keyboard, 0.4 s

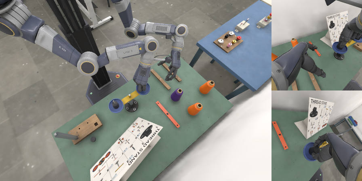R 36 688 330, 0 100 0, -34 0 -94, 25, tips 14 26 124, 24 64 125, 7 68 126, -10 41 57, -22 42 51. L 159 697 429, -57 79 -23, -37 0 93, 96, tips 15 11 124, 24 -103 125, 6 -104 125, -10 -40 66, -22 -39 60. Base. Camera 900, -1 92 40, 100 1 0

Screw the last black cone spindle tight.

R> q1 z10 thumb 0 -9 1 index 1 8 1 middle 0 8 1 ring 1 -1 1
